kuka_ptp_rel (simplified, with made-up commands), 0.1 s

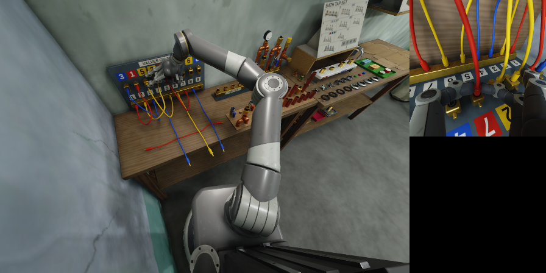R joints 26 71 92 76 -87 76 -74, 752 285 176, 26 48 -84, -28 87 41, 8, tips 0 -17 156, 30 99 175, 0 14 159, -30 104 173. Torso joints 635. Base. Camera 9 148 692, 56 -6 -83, -11 -99 0

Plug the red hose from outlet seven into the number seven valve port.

PTP_REL {A1 -0.72, A2 0.12, A3 -0.32, A4 -1.33, A5 0.14, A6 0.24, A7 -0.79}
GRIP(0.0)
